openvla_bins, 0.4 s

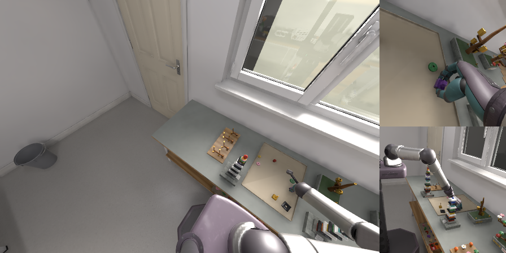R 683 413 832, 0 60 80, 96 -22 17, 23, tips 15 27 124, 24 65 125, 7 65 125, -10 40 65, -21 39 59. Base. Camera 934, 0 -60 -80

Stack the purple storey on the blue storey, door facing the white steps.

128 118 115 128 128 128 19 128 131 127 127 124 127 128 125 127 128 128 126 129 129 126 128 128 128
